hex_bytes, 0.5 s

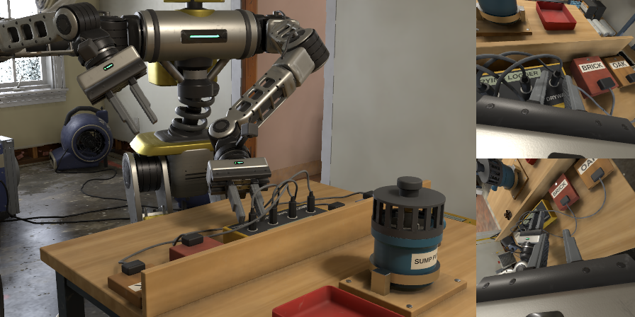R -165 190 1043, 54 81 -22, -83 47 -32, 26. L 22 352 1026, 23 49 -84, -96 0 -27, 26. Base. Camera 418, 0 24 97, 100 0 0

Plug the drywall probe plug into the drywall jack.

800800800800800800C4587485353180B8127FBB02800800800
